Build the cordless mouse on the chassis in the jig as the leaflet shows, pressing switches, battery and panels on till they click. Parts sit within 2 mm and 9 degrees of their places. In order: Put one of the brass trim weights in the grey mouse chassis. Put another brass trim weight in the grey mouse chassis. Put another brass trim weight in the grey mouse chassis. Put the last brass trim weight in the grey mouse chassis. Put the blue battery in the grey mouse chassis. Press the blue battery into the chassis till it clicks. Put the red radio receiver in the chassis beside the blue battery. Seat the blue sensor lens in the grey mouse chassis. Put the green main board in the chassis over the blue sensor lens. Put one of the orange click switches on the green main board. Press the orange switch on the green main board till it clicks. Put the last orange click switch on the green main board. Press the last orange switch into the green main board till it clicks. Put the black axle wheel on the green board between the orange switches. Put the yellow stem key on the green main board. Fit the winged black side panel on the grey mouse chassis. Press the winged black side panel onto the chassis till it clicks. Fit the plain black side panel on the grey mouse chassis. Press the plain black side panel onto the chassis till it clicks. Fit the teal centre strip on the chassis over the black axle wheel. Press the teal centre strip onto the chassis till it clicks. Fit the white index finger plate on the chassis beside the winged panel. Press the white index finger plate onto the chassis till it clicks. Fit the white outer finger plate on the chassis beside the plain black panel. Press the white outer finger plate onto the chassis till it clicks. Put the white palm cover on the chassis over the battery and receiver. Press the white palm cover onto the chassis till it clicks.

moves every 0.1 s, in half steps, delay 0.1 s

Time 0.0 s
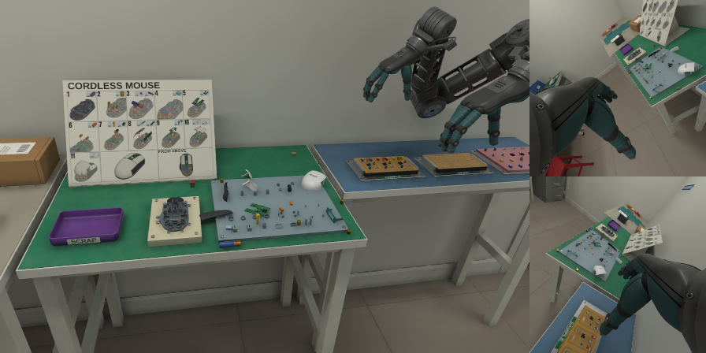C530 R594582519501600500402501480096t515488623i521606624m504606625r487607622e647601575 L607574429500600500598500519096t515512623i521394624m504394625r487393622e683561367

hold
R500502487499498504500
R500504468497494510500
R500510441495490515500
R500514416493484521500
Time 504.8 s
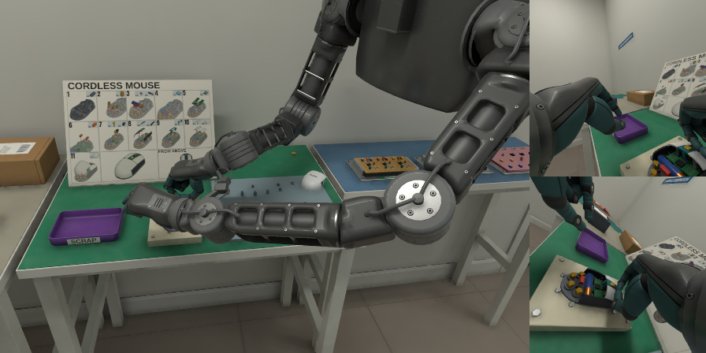C530 R453636457476596514405474517000t517540606i520551607m506544572r490540564e532602527 L437620425449564557580559505002t515466624i516441626m507457574r490460566e562579374

R506518499t502512493i502489493m500500497r500500497
R506522499t502513492i502487492m500500497
R505524496t502513493m500500497r500501497
R504526498i502488494m500500497r500501497
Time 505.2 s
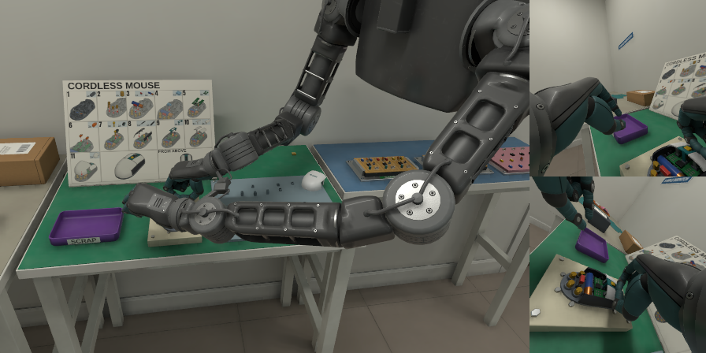C530 R452637458475596513405473518000t517541604i520550606m506544569r490540561e532602527 L437620425449564557580559505002t515466624i516441626m507457574r490460566e562579374

R501500498500500500500m500500497
R504500498501500498500m500500497r500501497
Rm500500497
Rm500501498r500501498
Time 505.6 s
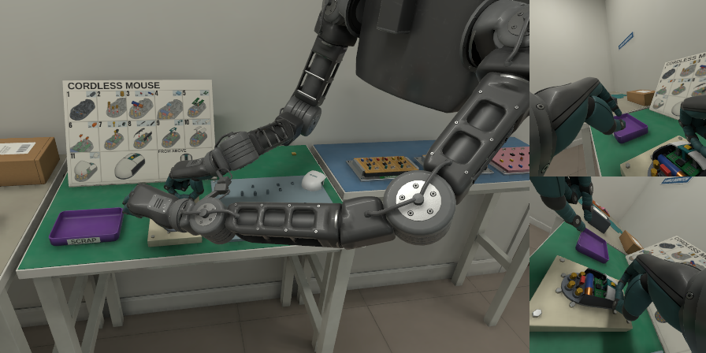C530 R453636457475596513405473518000t516541605i519550607m506544565r490542557e532602527 L437620424449564557580559505002t515466624i516441626m507457574r490460566e562580374

Rm500501498r500501499
hold
R503504499501500498500
R506496499t503510494i502492494m500500502r500500502
R508484498t502501498i500502498m500500504r500499505
R508476498t501493501i499510501m500499509r501496507
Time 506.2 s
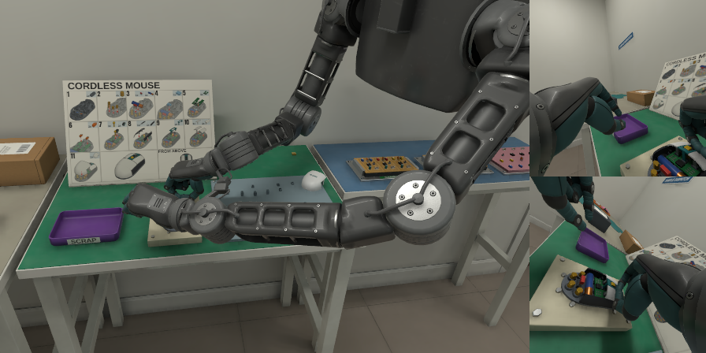C530 R453636457476596513405474518000t516541606i519550607m506545563r490543556e532602526 L437620424449564557580559505002t515466624i516441626m507457574r490460566e562579374

R507474500t501491501i499511501m500499506r500497507
R504480500i499509502m500500503r500499505
Rt500496501m500500502r500501504
Rm500500504
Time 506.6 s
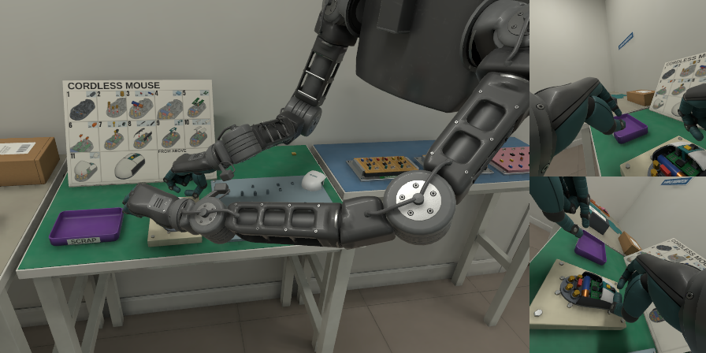C530 R454631457476596514405474518004t517533606i518561608m506544570r490540564e532602526 L437620424449564557580559505002t515466624i516441626m507457574r490460566e562579374

Rt500501500r500500501
Ri500499500
B497500500
B487503500
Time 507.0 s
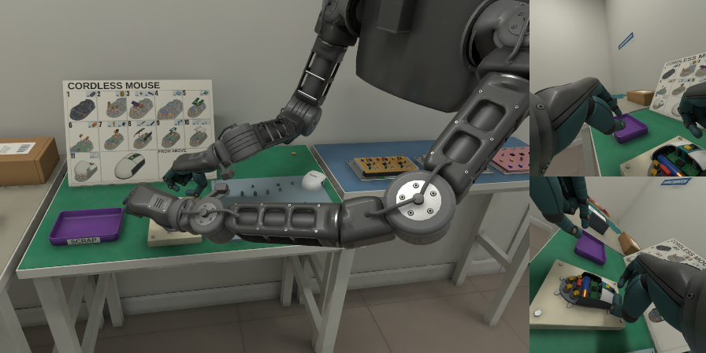C530 R455631457476596514405474518005t517533606i518562608m506543574r490540566e532602526 L437620424449564557580559505002t515466624i516441626m507457574r490460566e562579374

B473508500
B464511500
B465510500
B477506500
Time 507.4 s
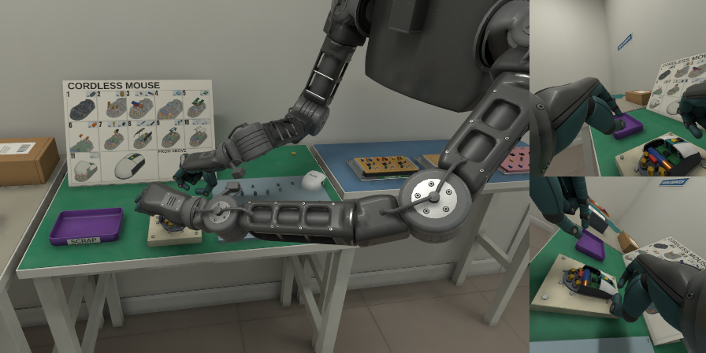C530 R463631458476596514405474518004t517533606i518561608m506544574r490540566e541602528 L446620426449565557580559505002t515466624i516441626m507457574r490460566e571579375

hold
hold
hold
hold
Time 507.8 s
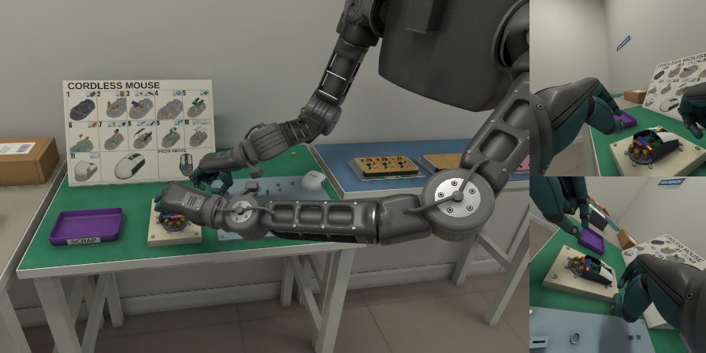C530 R469631460476596514405474517004t517533606i518561608m506544574r490540566e547602529 L452620427449564557580559505002t515466624i516441626m507457574r490460566e577579377

hold
hold
hold
hold
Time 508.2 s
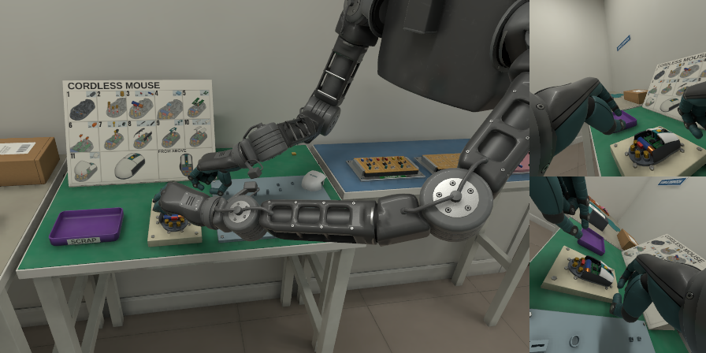C530 R469631460476596514405474517004t517533606i518561608m506544574r490540566e547602529 L452620427449564557580559505002t515466624i516441626m507457574r490460566e577579377

hold
R479494496504484500500 Lt500507500i499493500
R455488493510466504500 Lt500519500i499481500
R429482493514450504500 Lt500528500i499472500
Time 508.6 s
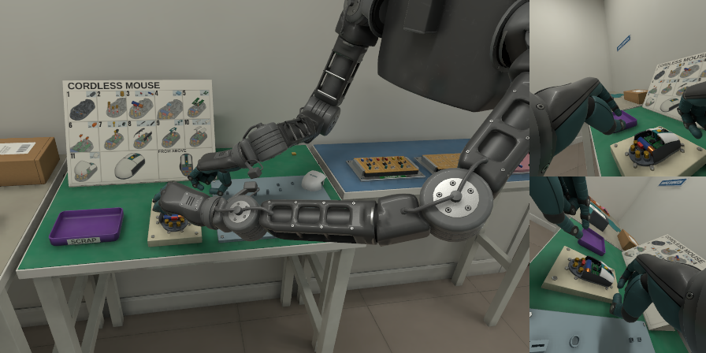C530 R468631459476596514404474514004t517533606i518561608m506544574r490540566e546602530 L452620427449565557580559505003t515467624i516440626m507457574r490460566e577579377

R418480491517442504500 L504498505
R409476490520438506500 L528498523497502498500
R408476489523436505500 L556496543492502497500
R410476488523436505500e416446535 L584496565481508493500
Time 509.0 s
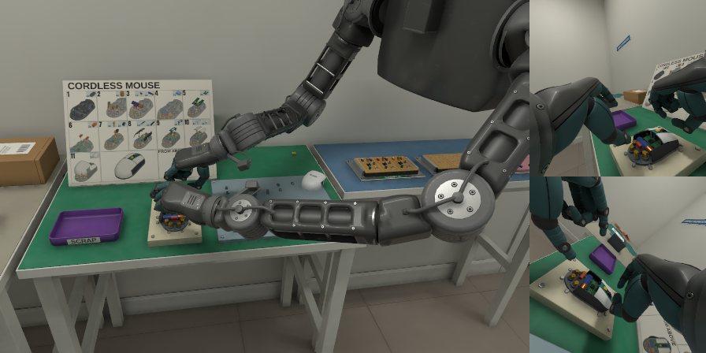C530 R452627457468594514407472474004t517533606i518561608m506544574r490540566e534596537 L453620429449565557581559504043t515493625i515413626m507457574r490460566e578580375

R410478488524436503500 L602494582470512488500
R412478489526438504500 L609494586466514486500
R415478489527440506500 L610496584469512485500
R423482491528440504500 L612500585472512485500e484462473
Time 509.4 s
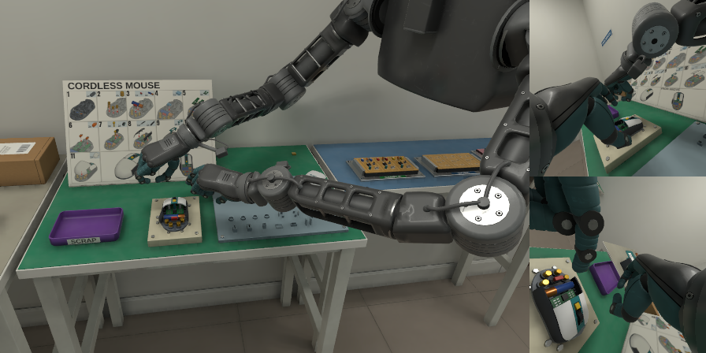C530 R434623455459590514429478433004t517533606i518561608m506544574r490540566e518585542 L472619444457577547584553489045t515495624i515412626m507457574r490460566e584576366

R431484494528442504500 L611500587472514485500
R444484495524452503500 L609500586474514486500
R463490495519466503500 L611502587474514486500e470488517
R484496499511480502500 L612506585475514484500e466494528
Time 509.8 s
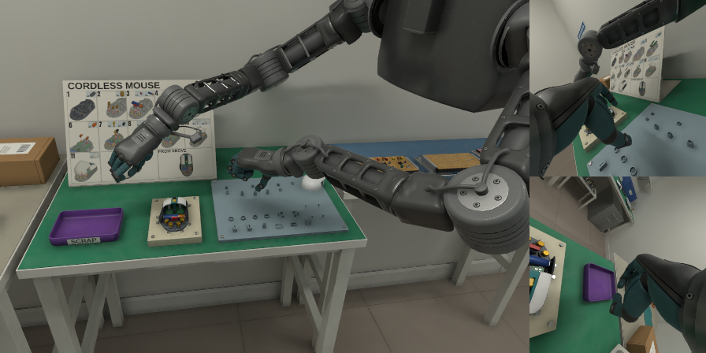C530 R420619453451586514461492408004t517533606i518561608m506544574r490540566e505572541 L495619461469589534587541473045t515495624i515412626m507457574r490460566e581571363

L609508586475514484500e460500541
R500500500 L607512585476514482500e457506553
L608516588474516481500e452508569
L604526585470518476500e449510584
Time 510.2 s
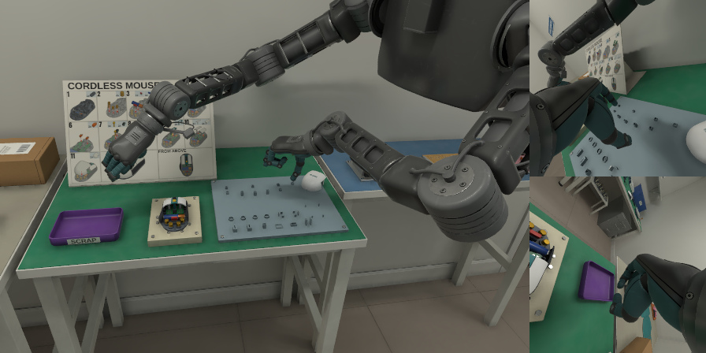C530 R417619453449585513469497405004t517533606i518561608m506544574r490540566e503569540 L518621478482596520588525459045t515495624i515412626m507457574r490460566e573571371

L599534582468520475500e453512593
L576542563477514481500e472516577
L549544538488508490500
L522532514
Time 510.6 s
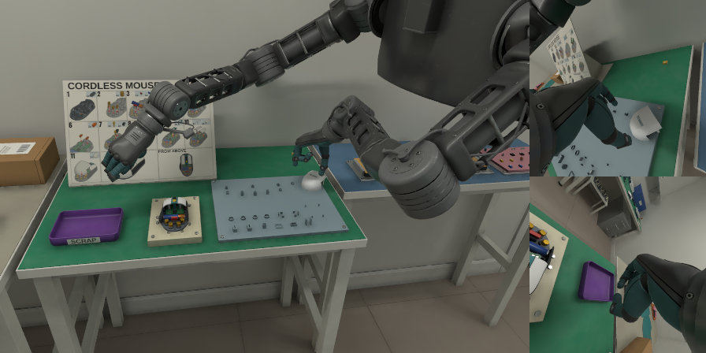C530 R417619453449585513469496405004t517533606i518561608m506544574r490540566e503569540 L538628493499600502584502445045t515495624i515412626m507457574r490460566e565574387

hold
hold
hold
hold
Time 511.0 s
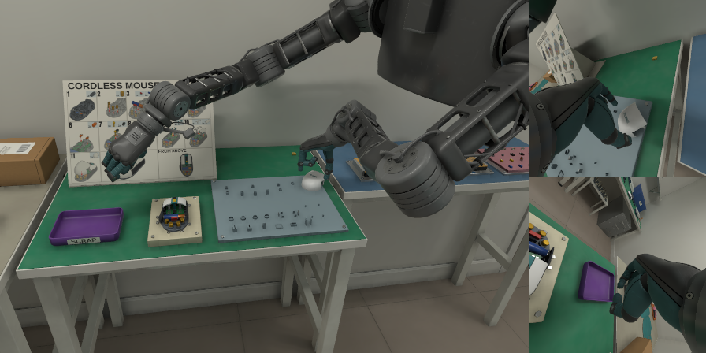C530 R417619453449585513469496405004t517533606i518561608m506544574r490540566e503569540 L541632495500600500583500444045t515495624i515412626m507457574r490460566e565576390

hold
L500510500
L498520499
L498532499
L498536499
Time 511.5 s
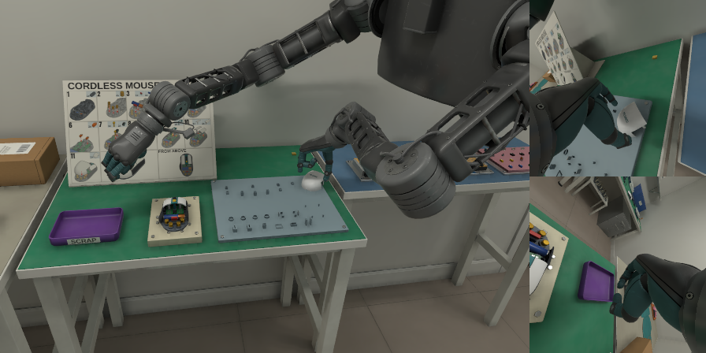C530 R417619453449585513469496405004t517533606i518561608m506544574r490540566e503569540 L541633495500600500583500444045t515495624i515412626m507457574r490460566e566576390

L500534500
L500526500
L500514500
hold
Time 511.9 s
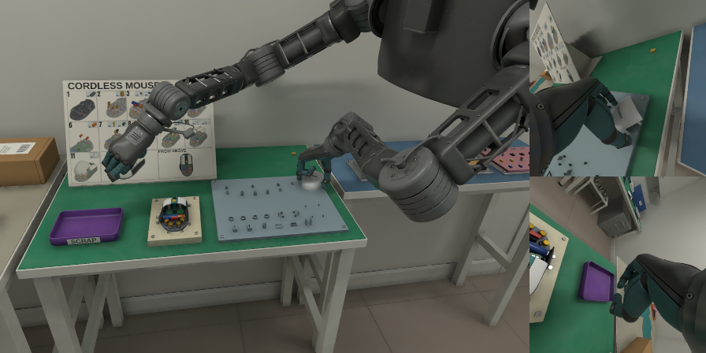C530 R417619453449585513469496405004t517533606i518561608m506544574r490540566e503569540 L541640495500600500583500444045t515495624i515412626m507457574r490460566e568579391

hold
L500500500
hold
Lt500495500i500504500
hold
Lt500495500
Lt500496500i500504500
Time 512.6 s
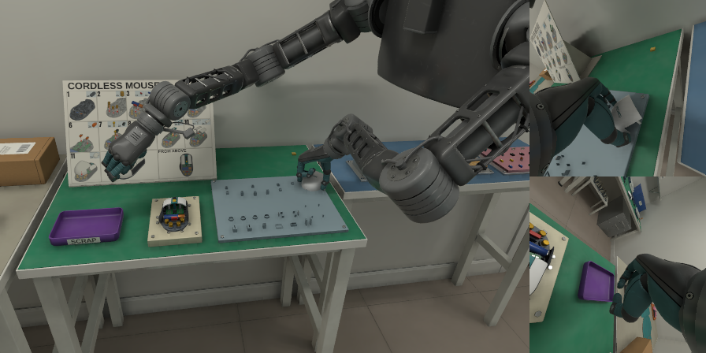C530 R417619453449585513469496405004t517533606i518561608m506544574r490540566e503569540 L540641495500600500583500445041t515492624i515415626m507457574r490460566e568579391

Lt500496500i500504500
hold
Lt500498500i500502500r500500499
Lt500497500i500503500m500500498r500500497
Lt501496500i501504500m500500497
Lm500500497r500500497
Lm500500497r500499497
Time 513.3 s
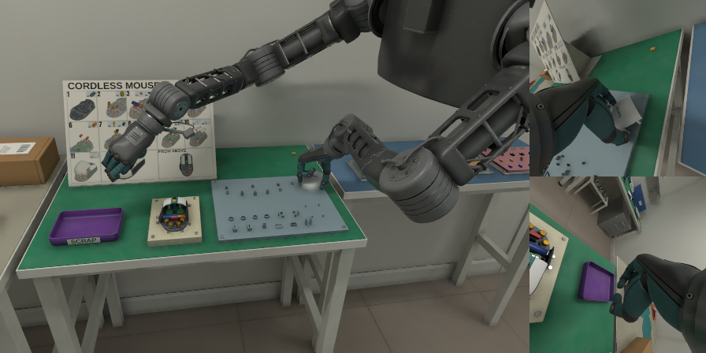C530 R417619453449585513469496405004t517533606i518561608m506544574r490540566e503569540 L540641495500600500583500445037t515489624i515417626m507456572r490460564e568579391

Lt500496500m500500497
hold
L500498500
L500484500e490490501
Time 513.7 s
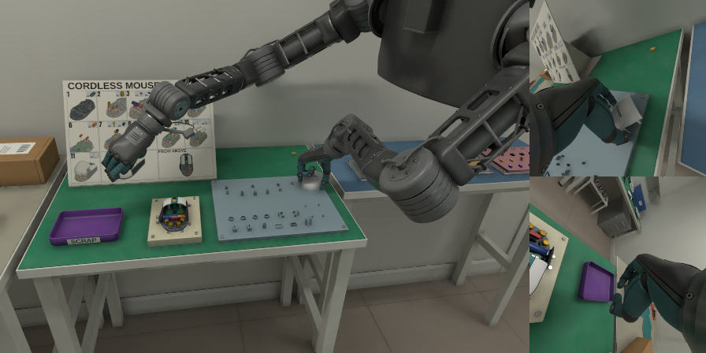C530 R417619453449585513469496405004t517533606i518561608m506544574r490540566e503569540 L540641495500600500583500445036t515488625i515417626m507456569r490459561e568579391

L495468497
L465450480500496500500
L433440460498488499500
L407448441498480499500e484462466
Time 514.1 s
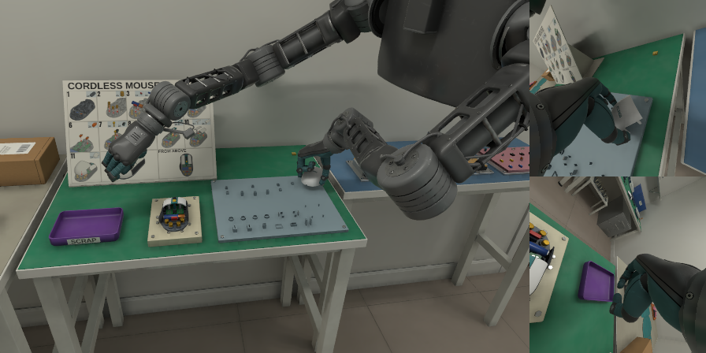C530 R417619453449585513469496405004t517533606i518561608m506544574r490540566e503569540 L538635494500600501584500445036t515488625i515417626m507457568r490459561e566576389

L397462435500474500500e487466468
L394474432500472500500e492472471
L392480431500472500500e494478480
L391486433499474502500e494478484
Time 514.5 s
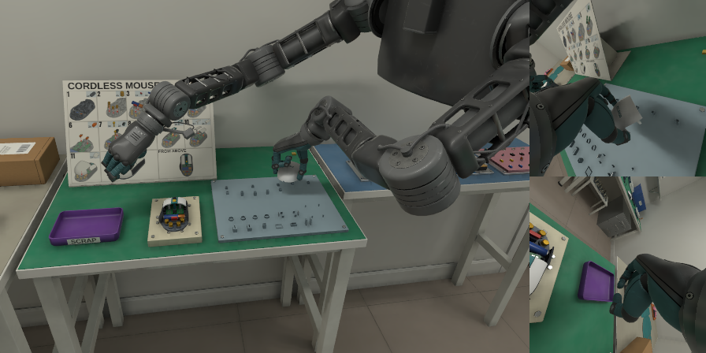C530 R417619453449585513469496405004t517533606i518561608m506544574r490540566e503569540 L519627481501600500591499460036t515488625i515417626m507457568r490459561e563569383

L389490432499474502500e490478489
L391492433500476500500e489480495
L392494431500476500500e488482500
L392496431499476502500e486484508
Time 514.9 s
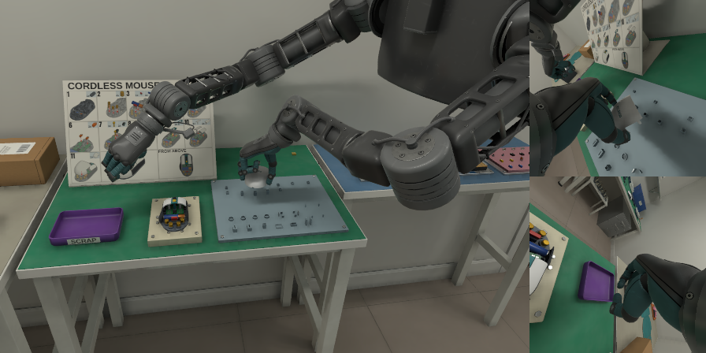C530 R417619453449585513469496405004t517533606i518561608m506544574r490540566e503569540 L496624467501600500597499477036t515488625i515417626m507457568r490459561e561565380

L391500433501474503500e483486515
L391502433502474501500e481486523
L394506432500472500500e477488533
L394512432499468502500e474490548
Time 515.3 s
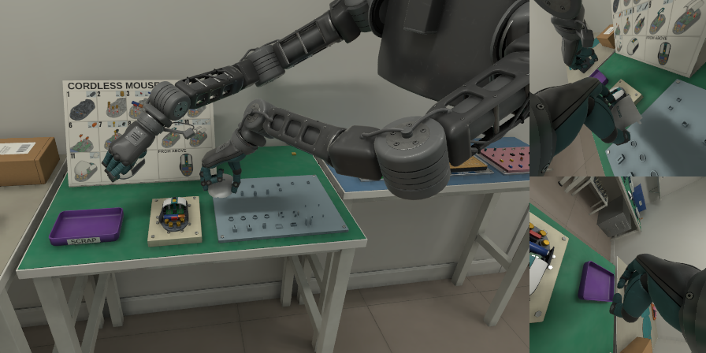C530 R417619453449585513469496405004t517533606i518561608m506544574r490540566e503569540 L477624455500600501600500492036t515488625i515417626m507457568r490459561e558562383

L398520437499466502500e473492561
L418526450499474502500e479494560
L446530466499484502500e484498551
L473522483
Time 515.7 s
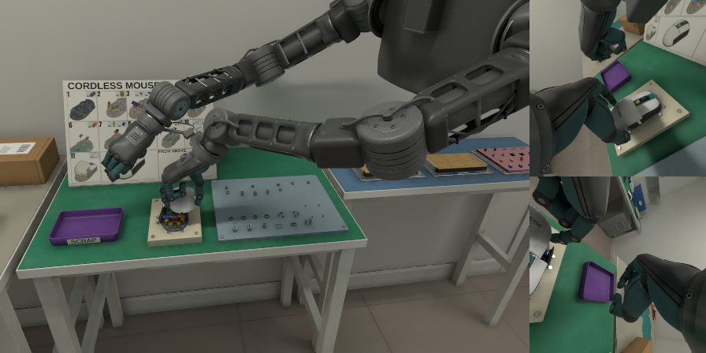C530 R417619453449585513469496405004t517533606i518561608m506544574r490540566e503570540 L455628440501600501599499515036t515488625i515417626m507457568r490459561e553560394

hold
hold
hold
hold
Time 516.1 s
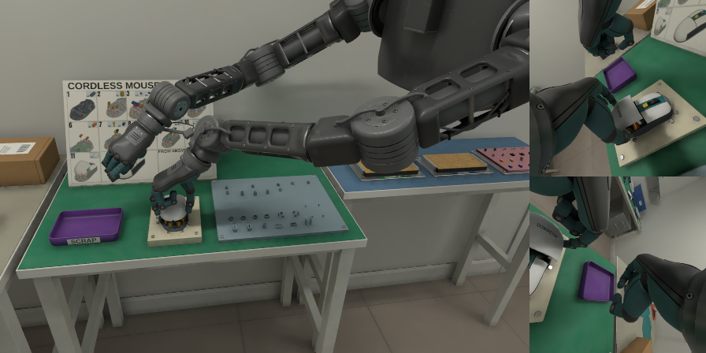C530 R417619453449585513469496405004t517533606i518561608m506544574r490540566e503569540 L451631438500600500598500518036t515488625i515417626m507457568r490459561e552560398

L503502499502498501500
L504504498505498503500
L505504496507498504500
hold
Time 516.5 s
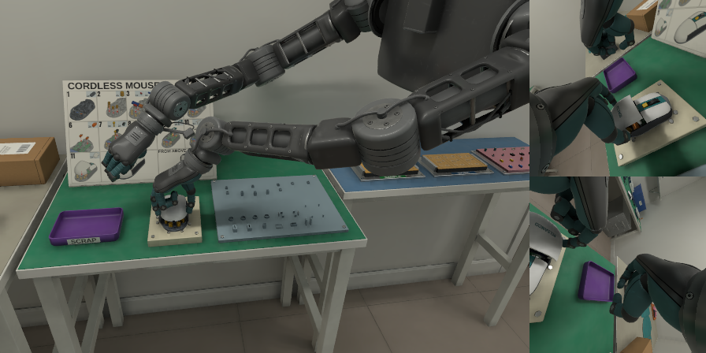C530 R417619453449585513469496405004t517533606i518561608m506544574r490540566e503569540 L452631438499600502598500519036t515488625i515417626m507457568r490459561e553561397

L502502501
L499506502
L500508500
L500510500
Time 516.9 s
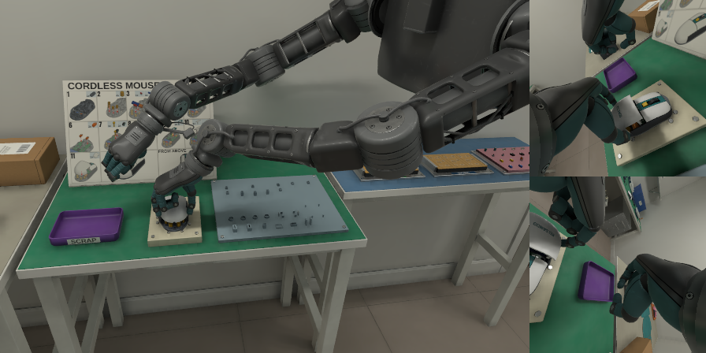C530 R417619453449585513469496405004t517533606i518561608m506544574r490540566e503569540 L452632438498600503598501519036t515488625i515417626m507457568r490459561e553561396

L500508500
L499510502t501496500i499504500
L500510500
L500510500
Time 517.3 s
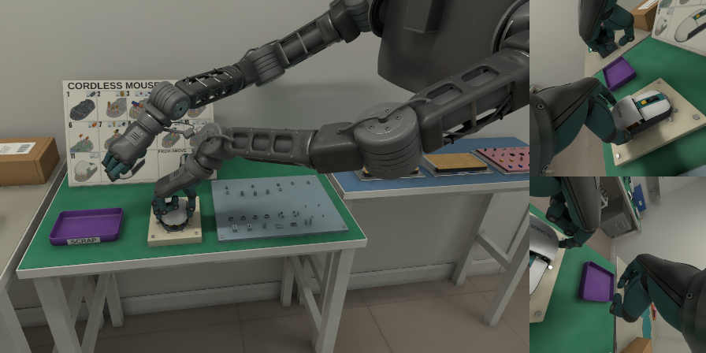C530 R417619453449585513469496405004t517533606i518561608m506544574r490540566e503569540 L452634438498600503598501519036t516488625i515417626m507457568r490459561e553562397

L501510498
L500510500
L500510500
L500508500
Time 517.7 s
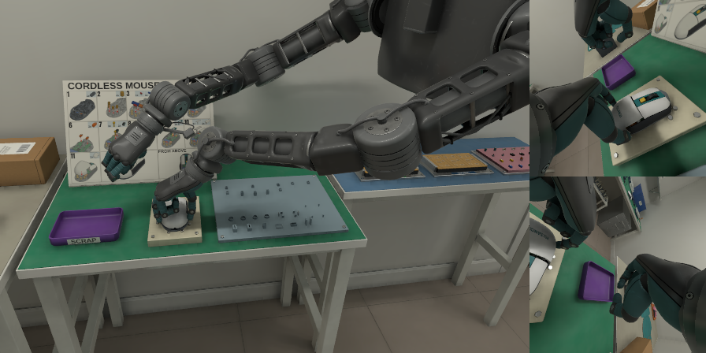C530 R417619453449585513469496405004t517533606i518561608m506544574r490540566e503569540 L452636438498600503598501519036t516488625i514417626m507457568r490459561e554563398

L500506500
hold
hold
hold
L502498501494500501500
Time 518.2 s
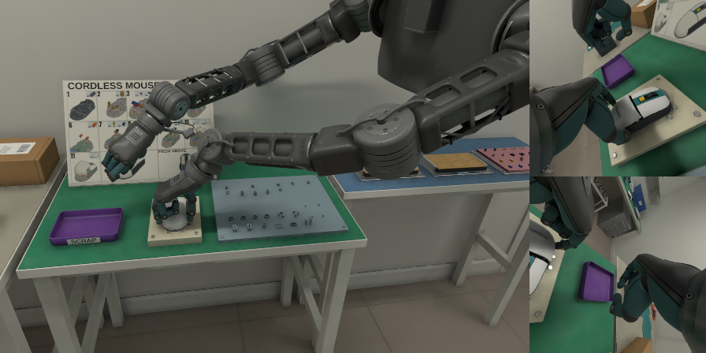C530 R417619453449585513469496405004t517533606i518561608m506544574r490540566e503569540 L452637438498600503598501519036t516488625i514417626m507457568r490459561e554563399

L505498508465498504500
L506496516435496509500t499496500i501504500
L504494517445496508500
hold
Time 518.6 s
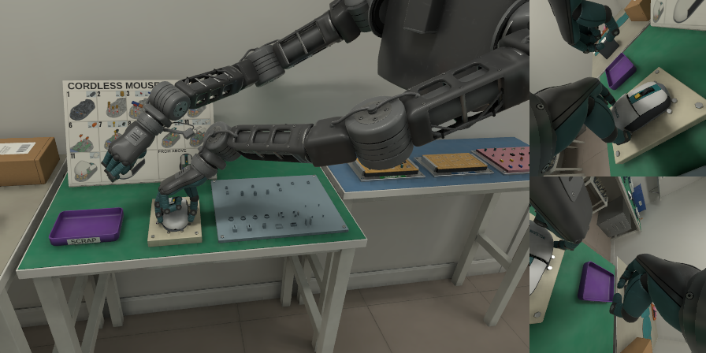C530 R417619453449585513469496405004t517533606i518561608m506544574r490540566e503569540 L453637439495597476598510519036t515488625i514417626m507457568r490459561e552562405

hold
L501500498
hold
hold
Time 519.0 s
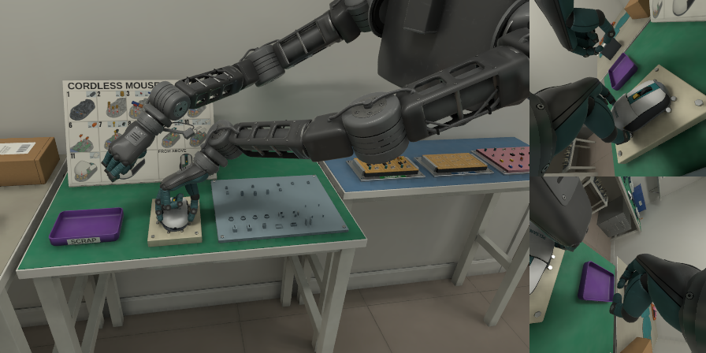C530 R417619453449585513469496405004t517533606i518561608m506544574r490540566e503569540 L453636439495596471598511519036t515488625i515417626m507457568r490459561e551562410

hold
L500500500502500497500
L496500500506502487500
L496498500507502481500
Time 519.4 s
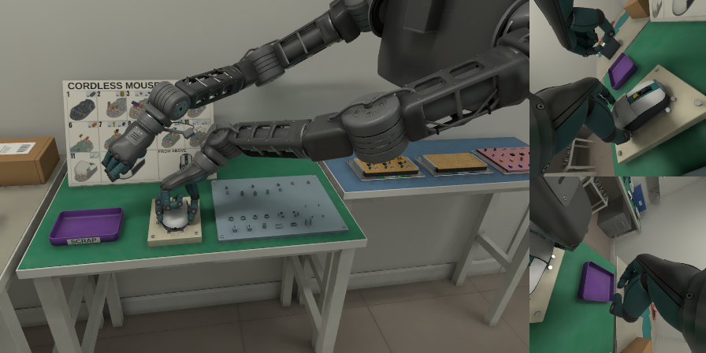C530 R417619453449585513469496405004t517533606i518561608m506544574r490540566e503569540 L453637439496596472598509519036t515487625i515417626m507457568r490459561e551562410

hold
hold
L500502500
L500504500
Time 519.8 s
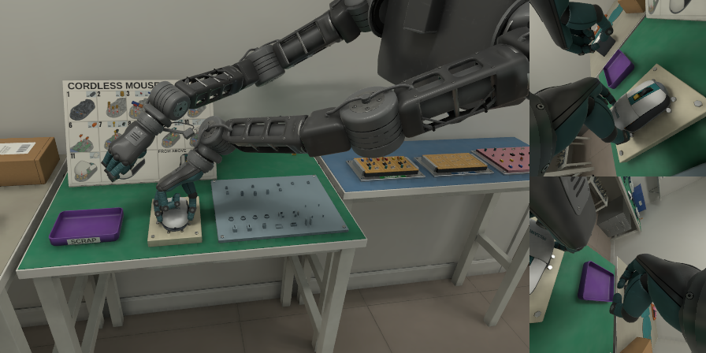C530 R417619453449585513469496405004t517533606i518561608m506544574r490540566e503569540 L453636439503597475598502519036t515487625i515417626m507457568r490459561e551560413

hold
hold
hold
L500498500
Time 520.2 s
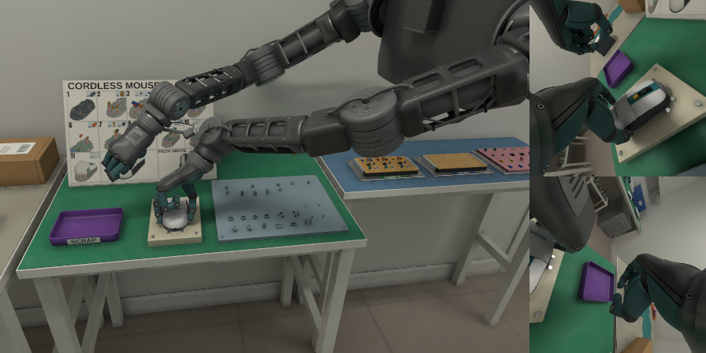C530 R417619453449585513469496405004t517533606i518561608m506544574r490540566e503569540 L453637439503597475598502519036t515487625i515417626m507457568r490459561e551560413

L502496501
L513498506489496510500
L522500510479492518500
L521502511483494515500
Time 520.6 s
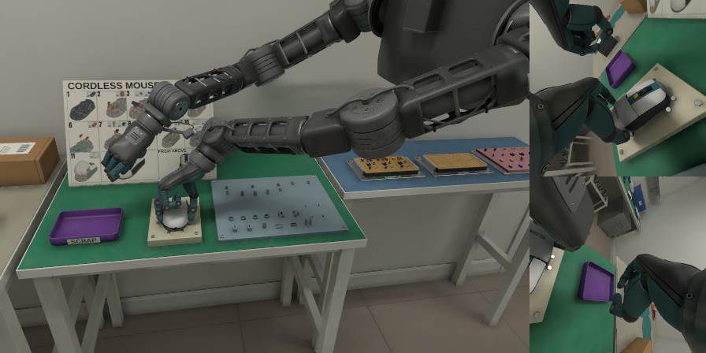C530 R417619453449585513469496405004t517533606i518561608m506544574r490540566e503569540 L454636439500595470598507520035t515487625i514416626m507457568r490459561e551561412

hold
hold
hold
hold
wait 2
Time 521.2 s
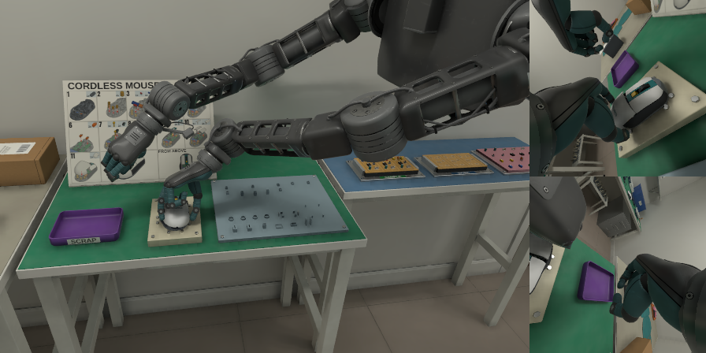C530 R417619453449585513469496405004t517533606i518561608m506544574r490540566e503569540 L455636439496594465597512522035t515485625i514413626m507457568r490459561e551562412

L502502501500500500500
hold
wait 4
Lt500503500i501504500m500500502r500501501
Lt500507500i501500500m500500504r500501504
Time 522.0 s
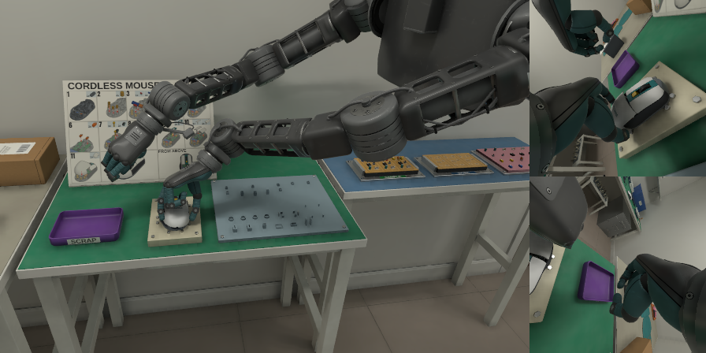C530 R417619453449585513469496405004t517533606i518561608m506544574r490540566e503569540 L455636439496594465597513522034t515485625i514414626m507457568r490459561e551562412

Lt500509500i501498500m500500506r500501505
hold
hold
L501496503e504506498
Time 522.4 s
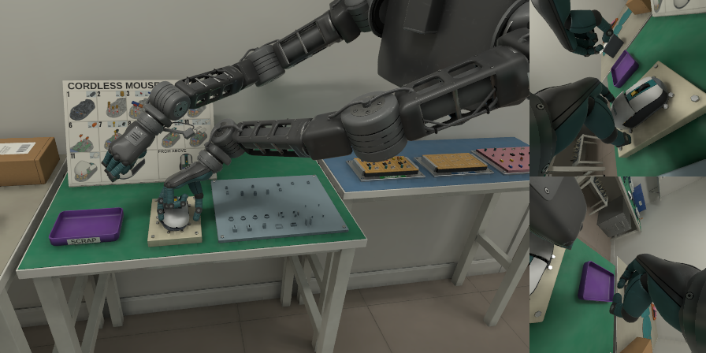C530 R417619453449585513469496405004t517533606i518561608m506544574r490540566e503569540 L455636439496594465597513522045t515493625i515410625m507457574r490460566e552562412

L503488502e505508492
L506478502e504504483
L506466502i500503500
L504464500
